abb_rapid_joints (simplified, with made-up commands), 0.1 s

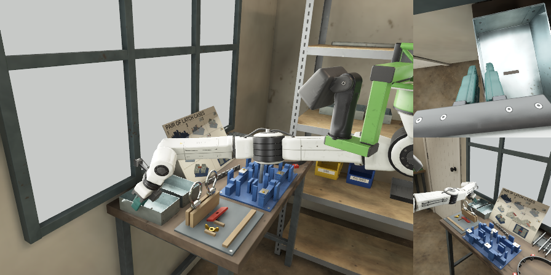R joints -14 78 -80 30 -121 56 32, 1004 402 46, 50 16 -85, 31 -95 0, 16. Torso joints 373. Base. Camera 185 841 630, 69 -64 -34, -67 -74 2
MoveAbsJ [-13.8,78.0,-80.1,30.3,-120.6,56.4,31.6], v10, fine, tool0;
g_MoveTo 15.9;
Set_torso [372.9];
Set_base [0.0,0.0,0.0];

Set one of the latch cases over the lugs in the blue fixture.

MoveAbsJ [-14.7,76.9,-80.0,28.3,-120.7,54.7,30.8], v100, fine, tool0;
Set_base [0.0,-0.1,0.0];
